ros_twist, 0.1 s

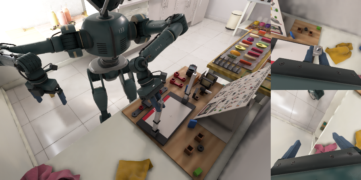R 349 -370 1018, 1 0 -100, 50 87 0, 110. L 585 66 1027, 58 26 -77, 40 -92 0, 20. Base. Camera 912 -192 1544, -64 28 -71, 39 92 0

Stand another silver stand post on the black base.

right_twist: {linear: {x: 0.000, y: 0.000, z: 0.000}, angular: {x: 0.00, y: 0.00, z: 0.00}}
right_gripper: {position: 0.110}
left_twist: {linear: {x: -0.002, y: -0.002, z: -0.060}, angular: {x: 0.00, y: 0.00, z: 0.00}}
left_gripper: {position: 0.016}
cmd_vel: {linear: {x: 0.000, y: 0.000}, angular: {z: 0.00}}
